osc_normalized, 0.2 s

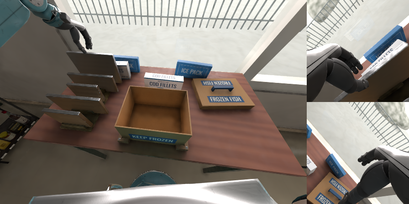R 482 -299 472, 0 0 -100, 100 0 0, 96, tips 15 -12 123, 21 106 124, 4 106 125. L 702 285 219, 0 0 -100, -98 18 0, 27, tips 15 -26 125, 21 -68 125, 4 -68 126. Base. Head -4 53. Camera 182 -5 459, 60 -4 -80, -6 -100 0

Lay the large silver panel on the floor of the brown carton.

[0.000, 0.000, 0.000, 0.000, 0.000, 0.000, -1.00, 0.000, 0.000, 0.000, 0.000, 0.000, 0.000, 0.000, 0.000, 0.000, 0.000, -0.003, -0.045, 0.000, 0.000, 0.000, 0.44, 0.000, 0.000, 0.000, 0.000, 0.000, 0.000, 0.000, 0.000, 0.000, 0.000, 0.000, 0.000, 0.000, 0.000]
